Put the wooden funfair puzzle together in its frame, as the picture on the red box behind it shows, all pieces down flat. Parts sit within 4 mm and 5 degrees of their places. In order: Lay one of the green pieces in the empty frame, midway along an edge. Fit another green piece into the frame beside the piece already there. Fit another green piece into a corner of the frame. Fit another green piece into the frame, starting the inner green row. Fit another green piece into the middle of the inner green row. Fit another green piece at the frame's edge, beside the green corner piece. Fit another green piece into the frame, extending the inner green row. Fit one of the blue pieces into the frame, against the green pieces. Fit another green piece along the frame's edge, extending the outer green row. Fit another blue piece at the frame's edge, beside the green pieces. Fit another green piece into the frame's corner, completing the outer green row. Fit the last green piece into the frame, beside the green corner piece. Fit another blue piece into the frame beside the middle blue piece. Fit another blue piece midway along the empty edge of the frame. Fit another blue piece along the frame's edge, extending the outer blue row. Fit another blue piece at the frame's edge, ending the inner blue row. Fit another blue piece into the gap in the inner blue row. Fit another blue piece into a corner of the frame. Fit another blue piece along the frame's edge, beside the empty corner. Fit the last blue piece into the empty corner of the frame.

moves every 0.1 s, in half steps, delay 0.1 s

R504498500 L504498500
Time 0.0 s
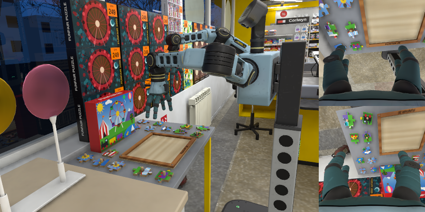C514 R516544582500600500447500415112t519434631i519566631m481566631r481434631e588488610 L493565496500600500553500585112t519566631i519434631m481434631r481566631e542509437

R504494500 L504494500
R504484502e498488498 L504484500e498488500
R504468502e498472498 L502468500e498472500
R504452502e498456498 L502450500e498456500
R504436500e498448496 L504434502e498448500
R504432500e498444496 L504430502e498444500
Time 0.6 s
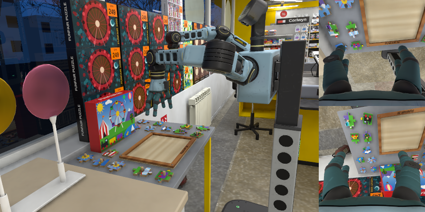C514 R516540582500600500447500415112t519434631i519566631m481566631r481434631e588484610 L493561496500600500553500584112t519566631i519434631m481434631r481566631e542506437

R502434500e498444496 L504434502e498444500
R502436502e498444496 L502438500e498442500
R502440502e498444498 L502440500e498444500
R504442502e498444498 L502440500e498442500
R504442500e498444498 L504440500e498444500
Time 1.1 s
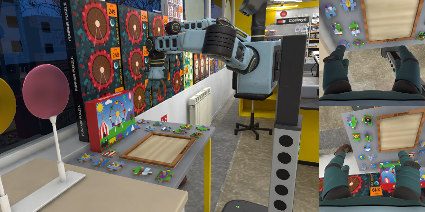C514 R516527582500600500447500415112t519434631i519566631m481566631r481434631e588473609 L493548496500600500553500585112t519566631i519434631m481434631r481566631e542494437

R504442500e498444498 L504442500e498444500
R504440500e498444498 L504440500e498442500
R504442500e498444498 L504442500e498442500
R504448502e498444500 L504448500e498444500
R504462502e496454500 L504462500e498454500
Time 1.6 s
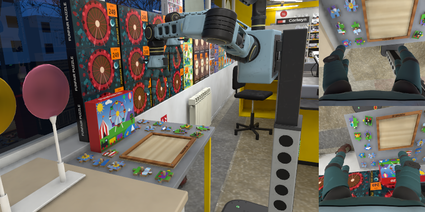C514 R516516582500600500447500415112t519434631i519566631m481566631r481434631e588461609 L493537496500600500553500584112t519566631i519434631m481434631r481566631e542483437

hold
hold
hold
hold
hold
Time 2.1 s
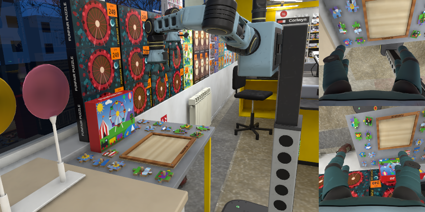C514 R516512582500600500447500415112t519434631i519566631m481566631r481434631e588455610 L493533496500600500553500584112t519566631i519434631m481434631r481566631e542477437

L506492506500502500500t500497500i500504500m500504500r500496500
L507484516500504500500t500488500i500512500m500512500r500488500
L512466535500512502500t500488500i500512500m500512500r500488500
L515450553500518502500t500489500i500511500m500511500r500489500e471486526
L520440565500522502500t500489500i500511500m500511500r500489500
L520440567500522500500t500489500i500511500m500511500r500489500
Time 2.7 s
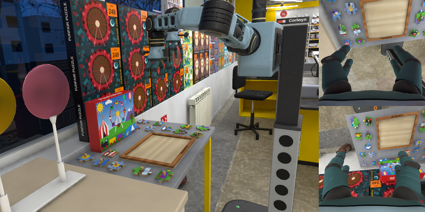C514 R516512582500600500447500415112t519434631i519566631m481566631r481434631e588455610 L494529500500600500557500582092t519554631i519446631m481446631r481554631e540478439

L517452555500518500500t500489500i500511500m500511500r500489500
L514468539502512500500t500489500i500511500m500511500r500489500
Lt500489500i500511500m500511500r500489500
Lt500489500i500511500m500511500r500489500
Lt500488500i500512500m500512500r500488500
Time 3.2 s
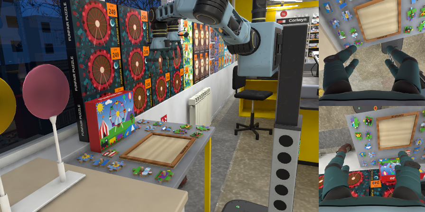C514 R516512582500600500447500415112t519434631i519566631m481566631r481434631e588455610 L497520510499600500566501575061t519537631i519460631m481461631r481539631e537468445

Lt500493500i500512500m500512500r500488500
Lt500494500i500505500m500505500r500495500
Lt500496500i500506500m500506500r500494500
Lt500492498i500509497m500509497r500491497
Lt500498499i500502499m500502499r500498499
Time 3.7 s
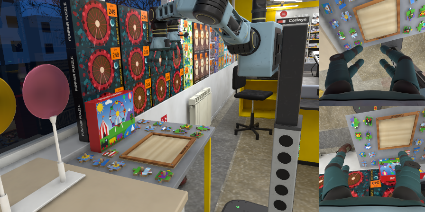C514 R516512582500600500447500415112t519434631i519566631m481566631r481434631e588455610 L497520510500600500566500575036t519525631i519473632m481473632r481527632e538468445

L504496500t500501500i500501500m500501500r500499500
L506496500t500503501
hold
hold
hold
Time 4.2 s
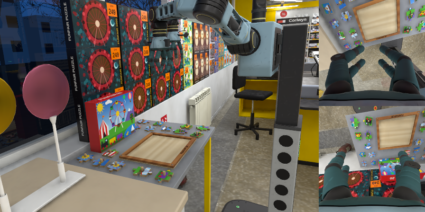C514 R516512582500600500447500415112t519434631i519566631m481566631r481434631e588455610 L497520510499600500566500575032t519524631i519476631m481476631r481524631e538468445

hold
B501502501
B505509503
B511520505
B516531508
B521541511
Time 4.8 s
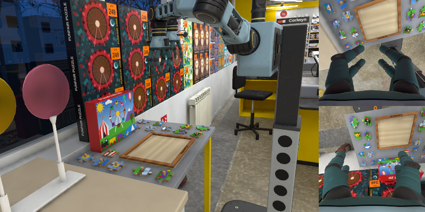C514 R514511580500600500447500415112t519434631i519566631m481566631r481434631e584456607 L495519508499600500566501576032t519524631i519476631m481476631r481524631e535468442

B525548514
B528554515
B529557516
B530558516
B529556516
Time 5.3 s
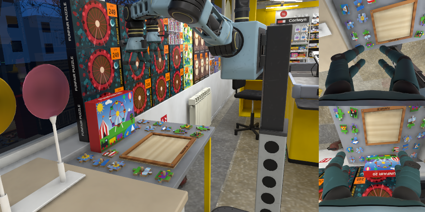C514 R486512559500600500451500413112t519434631i519566631m481566631r481434631e556455591 L471520487500600500562500579032t519524631i519476631m481476631r481524631e515468424

B528553515
B525548514
B521541512
B516531509
B511521506
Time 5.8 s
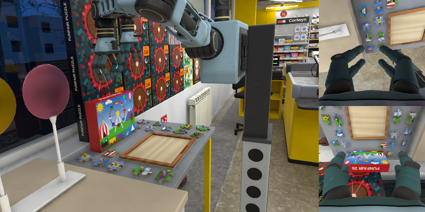C514 R459512537500600500456501410112t519434631i519566631m481566631r481434631e529455573 L448520463500600500558500582032t519524631i519476631m481476631r481524631e496468403

B505510503
hold
hold
hold
hold
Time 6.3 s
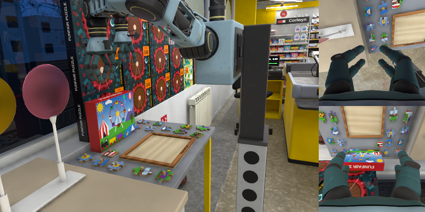C514 R455511533500600500457500410112t519434631i519566631m481566631r481434631e523455569 L445520459499600500557500582032t519524631i519476631m481476631r481524631e492467399

hold
hold
hold
hold
hold
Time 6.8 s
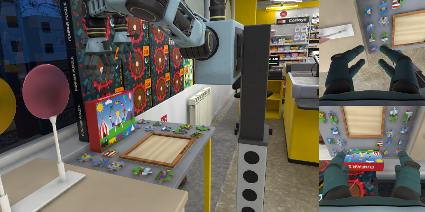C514 R454512532500600500457500410112t519434631i519566631m481566631r481434631e523455568 L444520458500600500557500582032t519524631i519476631m481476631r481524631e492468398

hold
hold
E499500
E486500
E459499
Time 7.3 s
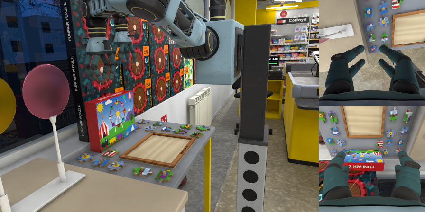C514 R455512532500600500457500410112t519434631i519566631m481566631r481434631e523455568 L444520458500600500557500582032t519524631i519476631m481476631r481524631e492468399

E427499
E405498
E402498
E422499
hold
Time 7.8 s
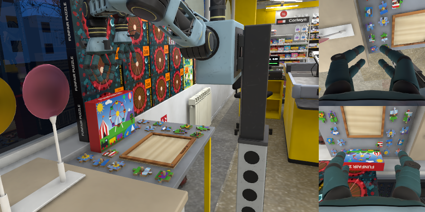C514 R455512532500600500457500410112t519434631i519566631m481566631r481434631e523455568 L444520459499600500557500582032t519524631i519476631m481476631r481524631e492468399

hold
hold
hold
hold
hold
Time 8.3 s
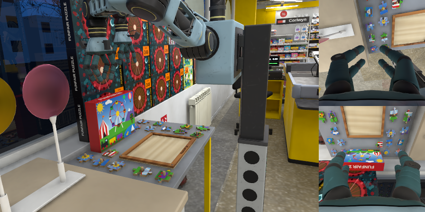C514 R455512532500600500457500410112t519434631i519566631m481566631r481434631e523455568 L444520459500600500557500582032t519524631i519476631m481476631r481524631e492468399

hold
R505504506500498500500t500511500i500490500m500490500r500510500 L507504501500498500500
R508510512500494500500t500512500i500488500m500488500r500512500 L512514503500496500500
R513530532501484502500t500511500i500489500m500489500r500511500 L529540504499488498500
R520554552501472502500t500510499i500490499m500490499r500510499 L544570508498478496500
R528580578502456504500t500511500i500489500m500489500r500511500 L564606509498468496500
R535600596500446504500t500511500i500489500m500489500r500511500 L580630511497460495500
